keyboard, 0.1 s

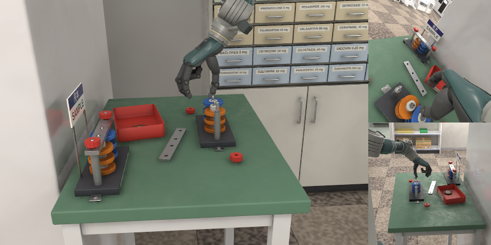R 35 281 927, 1 100 0, -96 1 -27, 54, tips 15 13 124, 24 81 125, 6 82 125, -10 40 66, -21 39 59. Camera 406, -1 37 93, 100 3 0

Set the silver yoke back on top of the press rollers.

> a15 f9 s13 e3 x8 thumb 0 1 0
